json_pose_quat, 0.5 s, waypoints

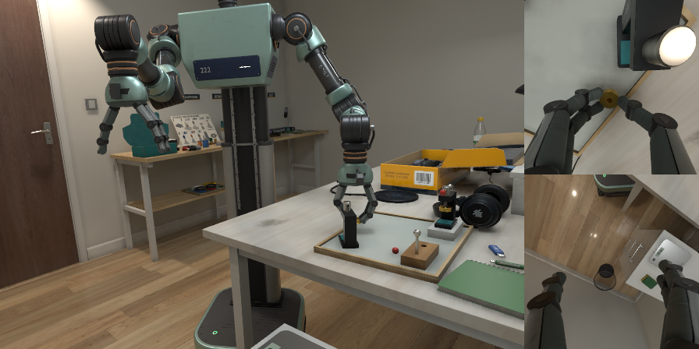R 615 -85 1037, 0 0 -100, 0 100 0, 126, tips 0 -75 146, 12 74 147, -12 74 147. L 384 399 804, 0 -1 -100, 4 -100 1, 19, tips 0 17 145, 12 -20 146, -12 -18 147. Base. Camera 1317 338 1108, -96 -19 -19, -18 98 -6
{"right": {"position": [0.615, -0.085, 1.037], "rotation": [0.001, 0.000, -1.000, 0.001], "gripper": 0.126, "thumb": [0.000, -0.075, 0.146], "index": [0.012, 0.074, 0.147], "middle": [-0.012, 0.074, 0.147]}, "left": {"position": [0.384, 0.399, 0.804], "rotation": [0.004, 1.000, 0.020, 0.000], "gripper": 0.019, "thumb": [0.000, 0.017, 0.145], "index": [0.012, -0.020, 0.146], "middle": [-0.012, -0.018, 0.147]}, "base": [0.000, 0.000, 0.000]}

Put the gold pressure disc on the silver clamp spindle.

{"right": {"rotation": [0.001, 0.000, -1.000, 0.000]}, "left": {"position": [0.393, 0.365, 0.806], "rotation": [0.003, 0.998, 0.066, -0.001], "gripper": 0.004, "thumb": [0.000, 0.006, 0.141], "index": [0.012, -0.011, 0.144], "middle": [-0.012, -0.008, 0.144]}}
